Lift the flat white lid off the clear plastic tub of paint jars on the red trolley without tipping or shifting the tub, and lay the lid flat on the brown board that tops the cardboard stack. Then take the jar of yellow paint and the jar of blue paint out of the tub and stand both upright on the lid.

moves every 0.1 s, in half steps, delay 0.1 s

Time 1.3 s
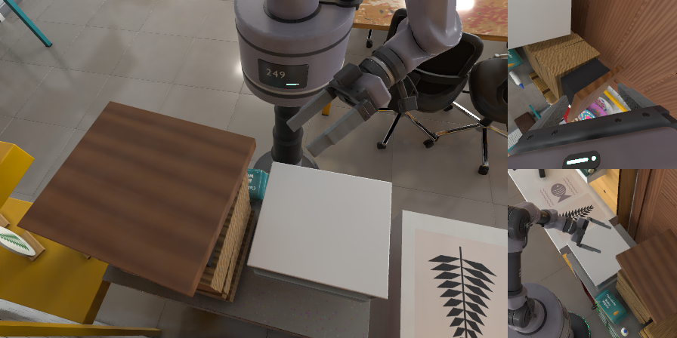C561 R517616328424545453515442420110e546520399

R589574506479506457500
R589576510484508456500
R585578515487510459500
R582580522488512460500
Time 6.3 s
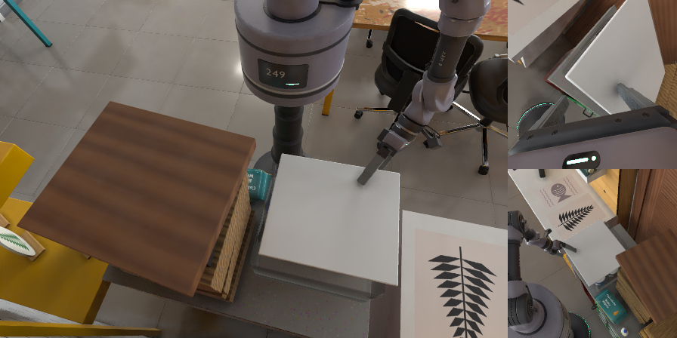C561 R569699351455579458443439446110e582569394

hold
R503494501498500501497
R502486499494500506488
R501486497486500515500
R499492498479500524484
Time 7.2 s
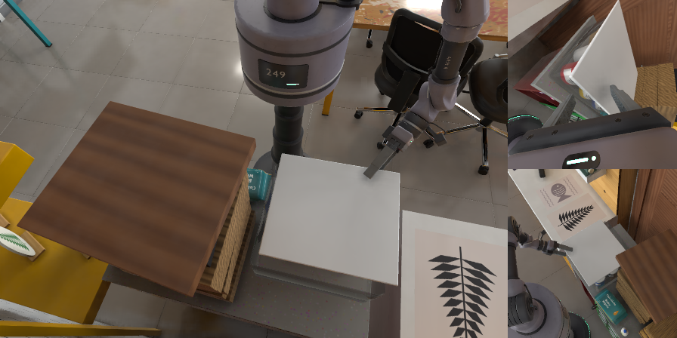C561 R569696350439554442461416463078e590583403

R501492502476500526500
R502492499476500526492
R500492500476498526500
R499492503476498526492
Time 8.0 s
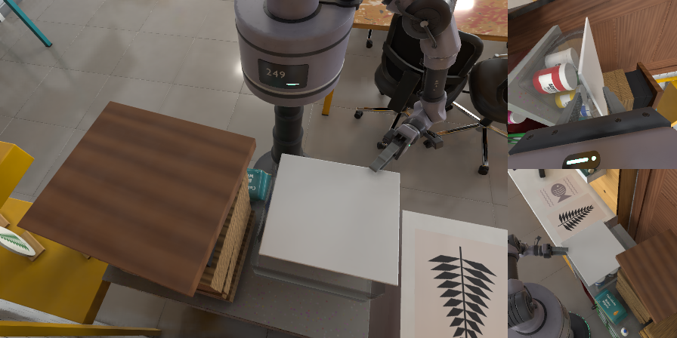C561 R569692351427509432493400494047e589613412

R494496497487498514500
R487498489492498510500
hold
R498500497
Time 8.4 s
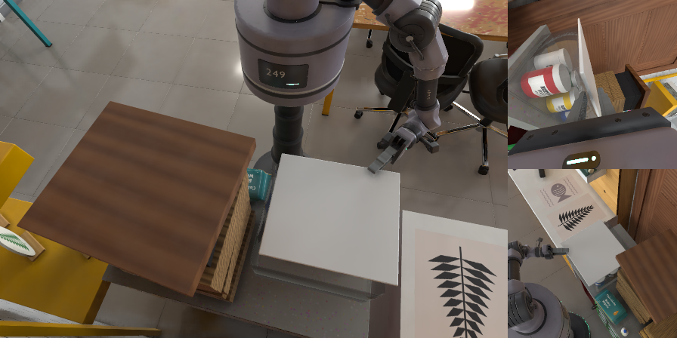C561 R568692349427500432500400500025e587620412

R500500500
R500500500500500500474
hold
hold
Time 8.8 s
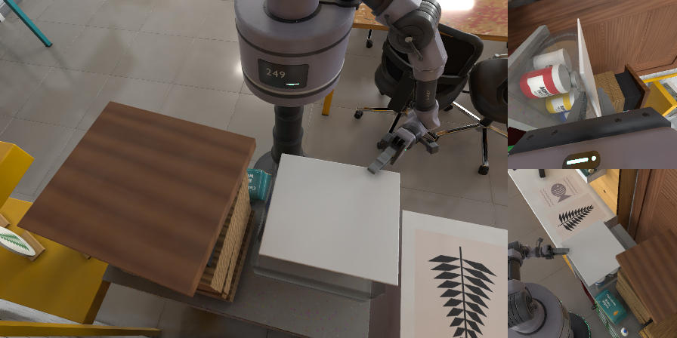C561 R568692349427500431500400500025e587620412

hold
hold
hold
R500498500
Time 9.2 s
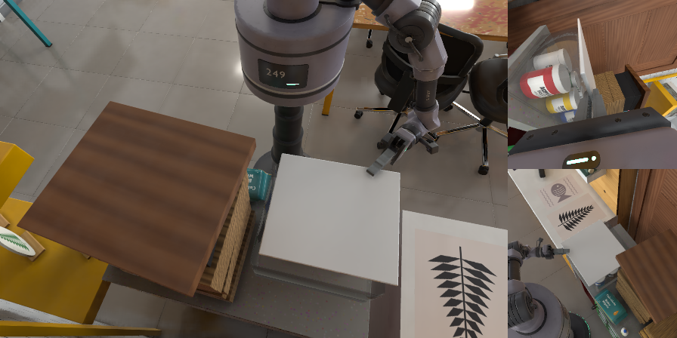C561 R568692349427500431500400500006e587620412

R500488500
R500476500
R500464500
R504456500498500501500
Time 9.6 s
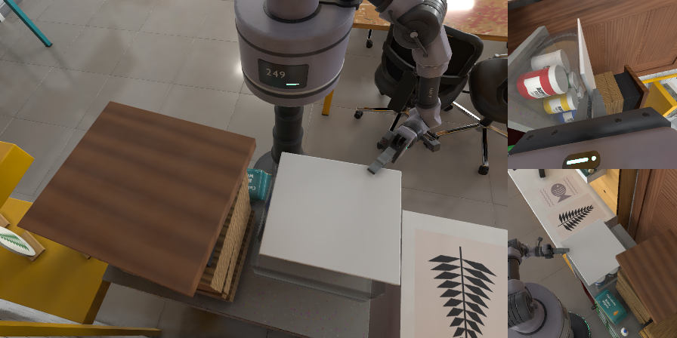C561 R568687349428501431500400499006e589614411

R506446499
R508442498
R506452499
R504468500
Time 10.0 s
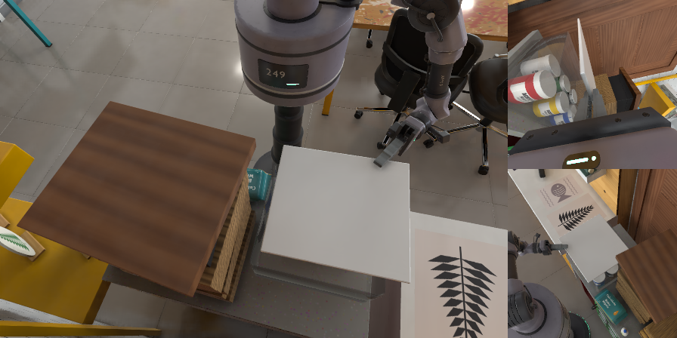C561 R569677349428501431499400499006e591604410

R503484501
hold
hold
hold
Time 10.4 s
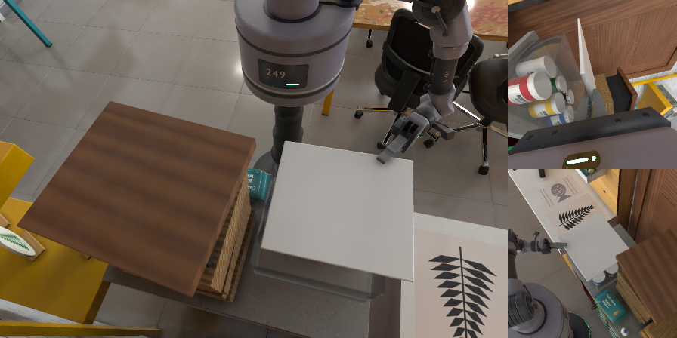C561 R570674349427500431500400500006e592600410

R503478501
R508452498
R514428496
R516410495
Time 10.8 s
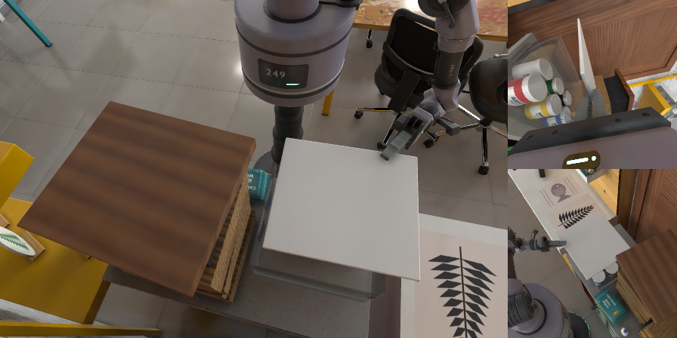C561 R571667349428501431500400499006e593595409

R516400495
R514396496497504502500
R511394498
R507394500497504502500
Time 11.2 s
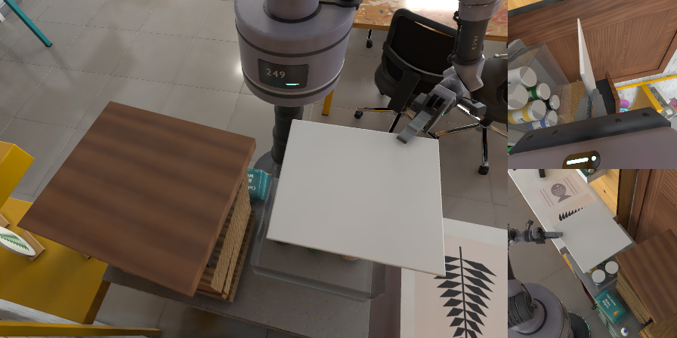C561 R574643348427501431499400499006e593571410

R501394502498506501500
R497394502498508501500
R491394501498508504500
R480400498498508504500
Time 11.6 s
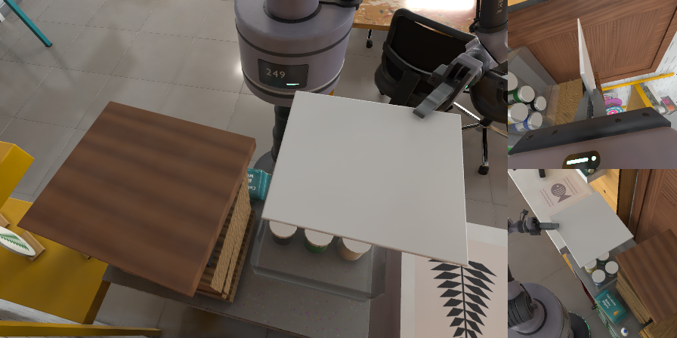C561 R574620348424501435500400499006e588552412

R454416497497508502500
R426434497497508502500
R408462498498508501500
R398486499500508500500
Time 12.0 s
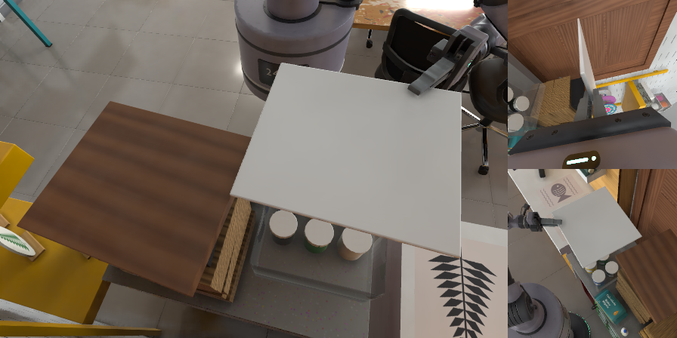C561 R562606347422500437500400500006e581540411

R395498499499508503500
R394502497499508503500
R393504495500508500500
R393506495500508500500
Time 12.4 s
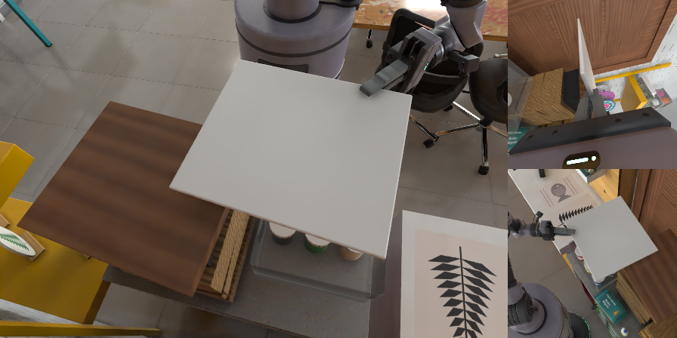C561 R536606346419500441500400500006e569532405

R394504497500508500500
R394504497500508500500
R394504497498508501500
R394504497498506501500
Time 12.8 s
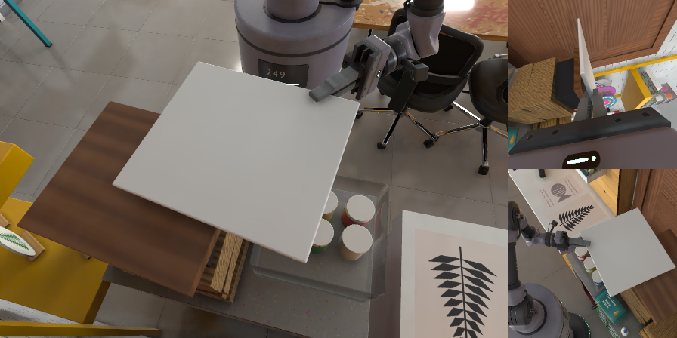C561 R516607345416500445500400500006e562530399

R394506497500506500500
R394506497500508500500
R394504497
R397506495501506502500
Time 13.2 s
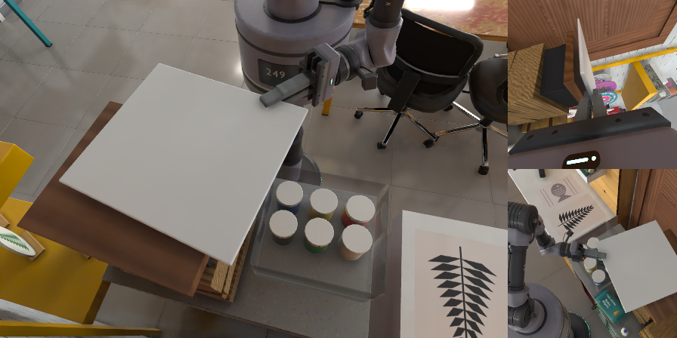C561 R493608344414500449500400500006e549529390

R413516498501506502500
R433526497498506501500
R462534499
R484536500
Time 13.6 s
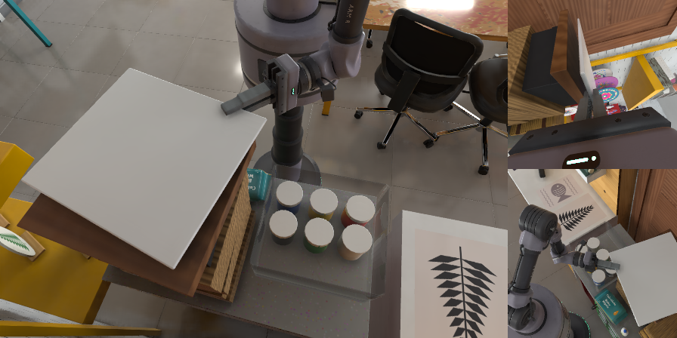C561 R476612343412500452500400500006e535532383

R496528500
R498518501
hold
hold
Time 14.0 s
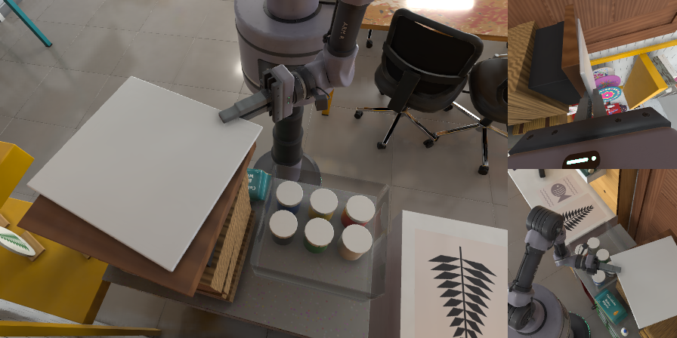C561 R475617343412500452500400501006e534538378

hold
R500502500502500499528
hold
R503500501
R503500501
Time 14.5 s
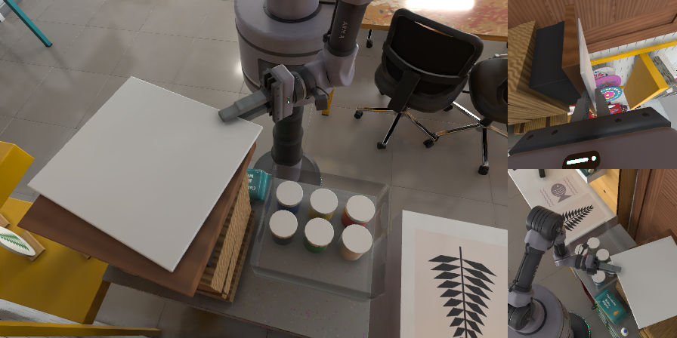C561 R475617344412500452500400500034e535537378

R503500501
R506500503500500500508
R521500513
R536502523501502502509
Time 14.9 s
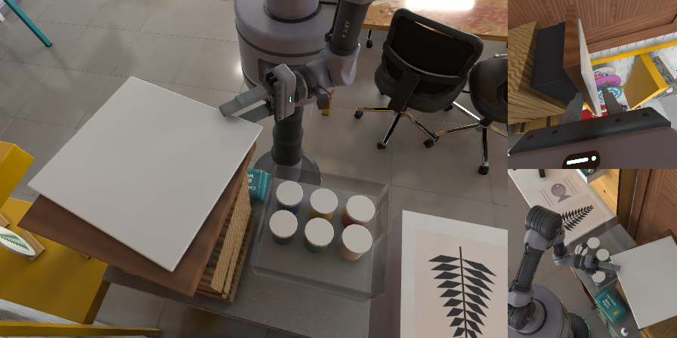C561 R477617345412501452499400500042e537537379

R539510535509508499500
R532522544518518499503
R511538547528528493500
R492552546535534489503
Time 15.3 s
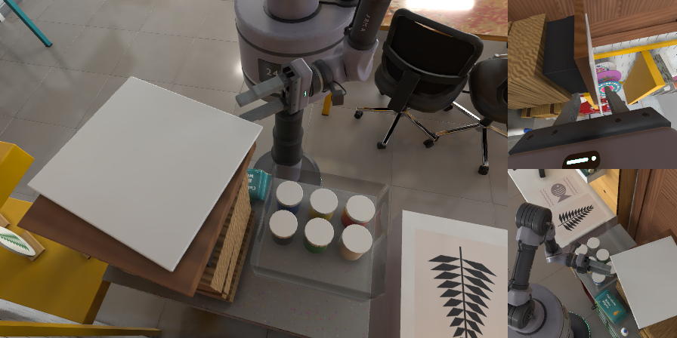C561 R484621352409505460499400491054e545538381

R490562545538534482500
R499566547537534476503
R511570547536532470500
R522574545535530465503
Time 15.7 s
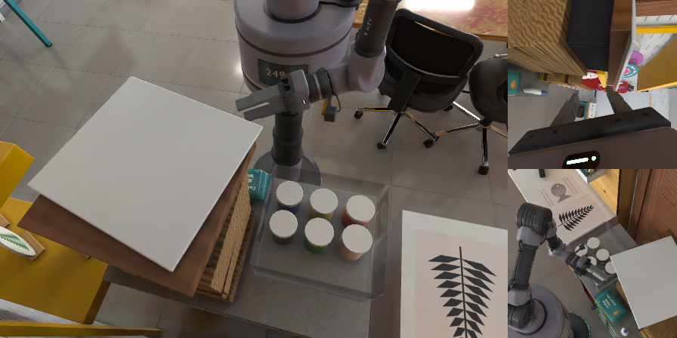C561 R484636364404528489478409464060e545538381

R532578539532526460500
R542582533528524456505
R555582526523522452500
R565582520519520449506
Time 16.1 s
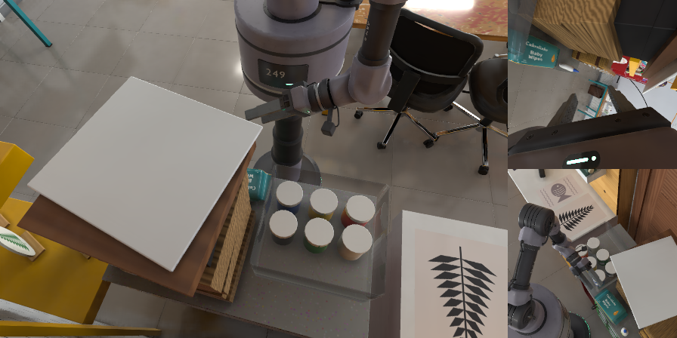C561 R493653371417554513447429454068e543539380

R574580508515518447500
R580578495510516446507
R584576481503516442500
R587572470497514444507
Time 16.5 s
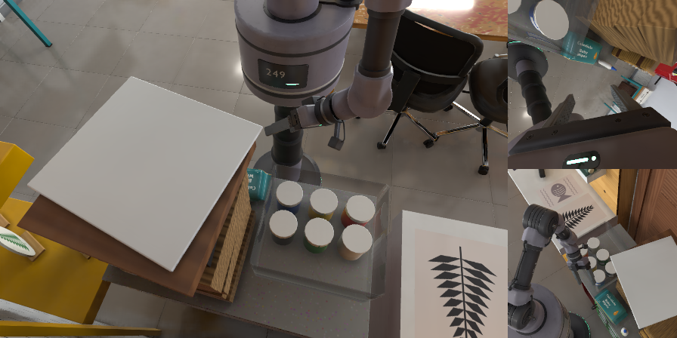C561 R507668372439575526423454455081e541540378

R587564451489512446500
R583556435483510447506
R576546421478508450500
R567536412475508457505
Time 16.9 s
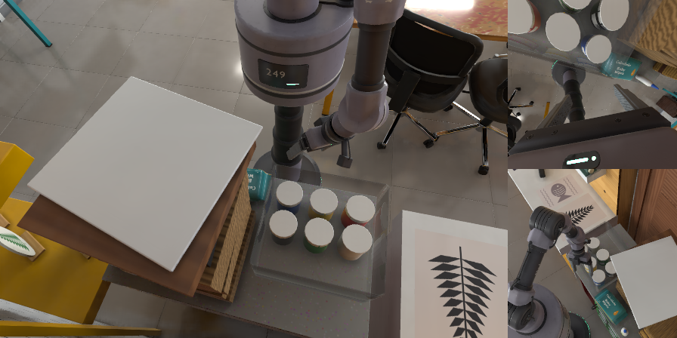C561 R527682358477595521408485465094e535544374

R553524409472506463500
R541516411471506471500
R526510429476504479500
R513504451483504487500
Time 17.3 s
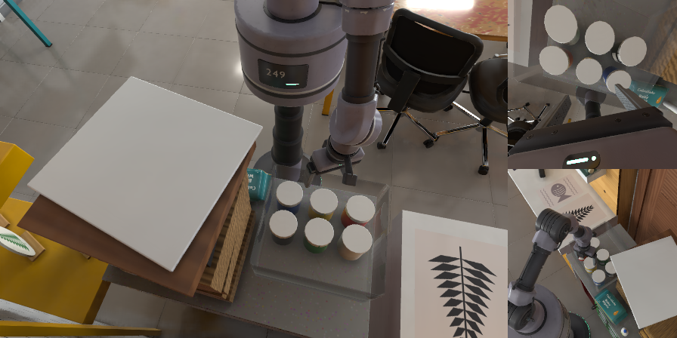C561 R536686341497600505405498470099e532546372

R505500474489502493500
hold
R501500497
hold
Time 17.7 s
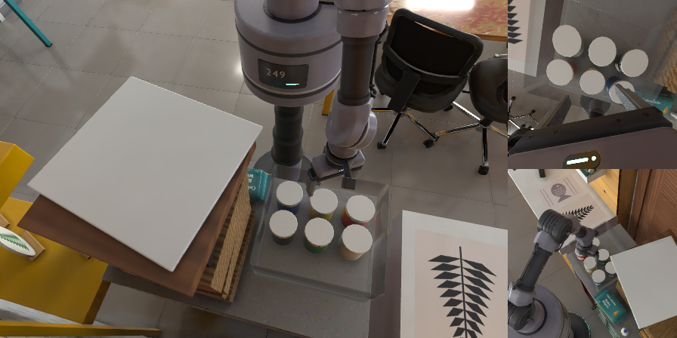C561 R537686338500600500404500471099e531546372

R499504498
R499524498
R498546497500502500500
R498568497
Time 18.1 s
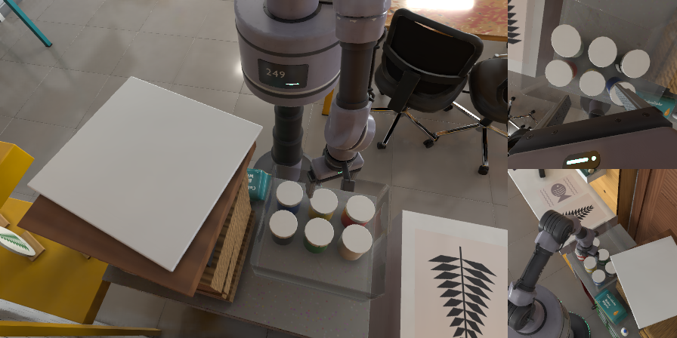C561 R537690337500600500404500471099e531548371

R499580498
R500574500
R498562501
R500550500
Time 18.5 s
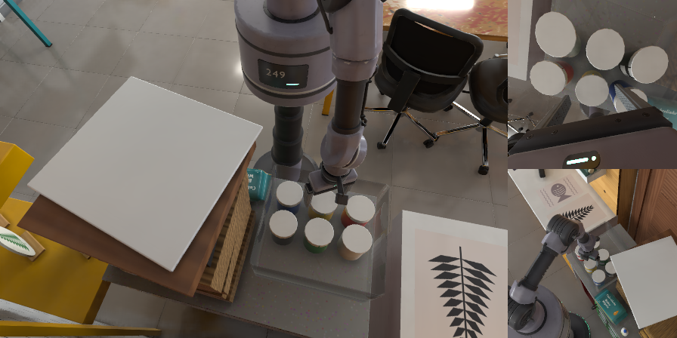C561 R537707337500600501404500472099e532565365

R500542500
R500534500
R500528500
R500516500
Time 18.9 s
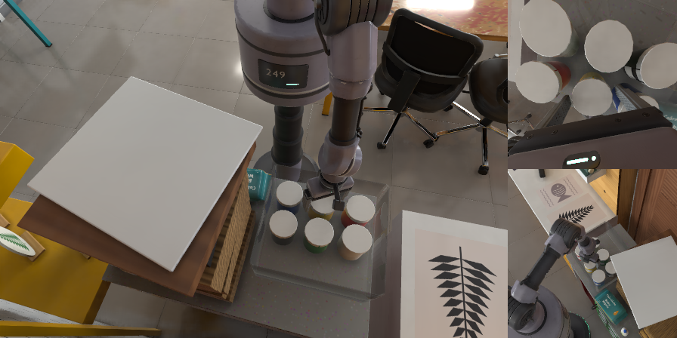C561 R537714337500600500404500472099e532571364

R500506500
hold
R500500500500500500460
R500500500500500500460
R500500500500500500460
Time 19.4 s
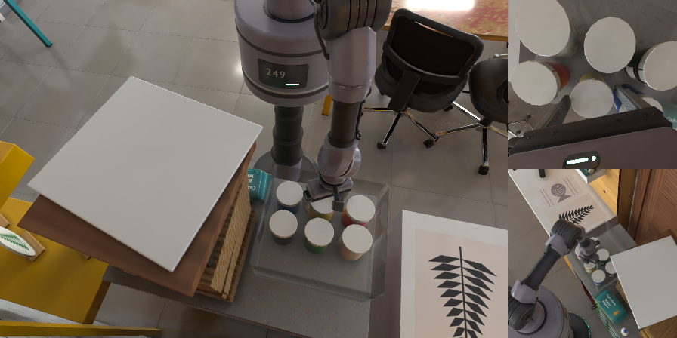C561 R537716337500600500404500472099e532573364

hold
R500498500500500500460
R500500500500500500460
R500496500500500500490
R500482500500500500490
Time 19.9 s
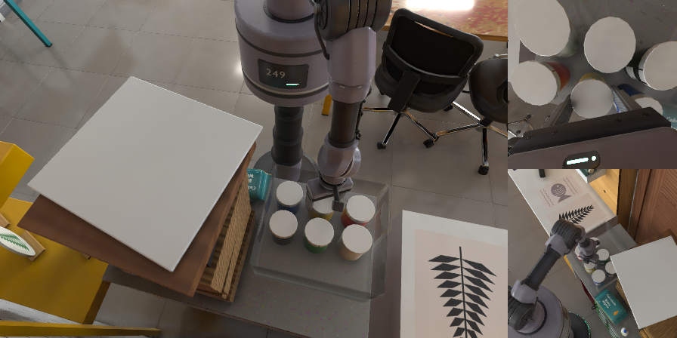C561 R537716337500600500404500472080e532572364

R500462500500500500490
R500440500
R500420500
R500406500
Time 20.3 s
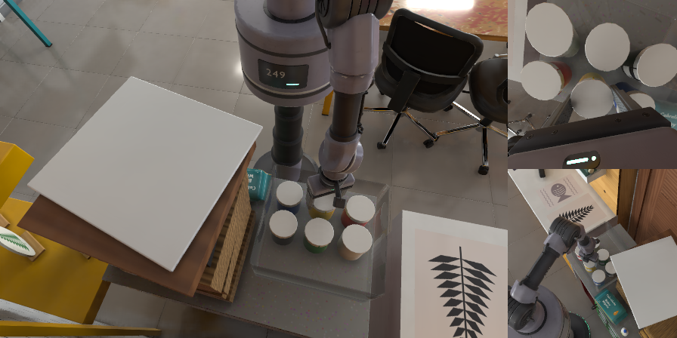C561 R537706337500600500404500472080e532561366

R500398500
R500396500
R500396500
R500402500
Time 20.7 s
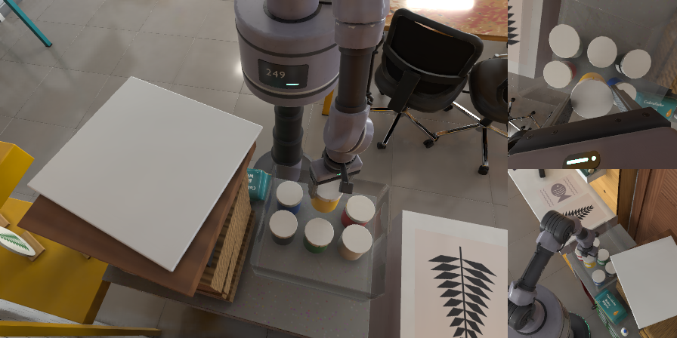C561 R537684337500600500404500472080e530543374

R500414500
R500436500
R501456497
R501476497
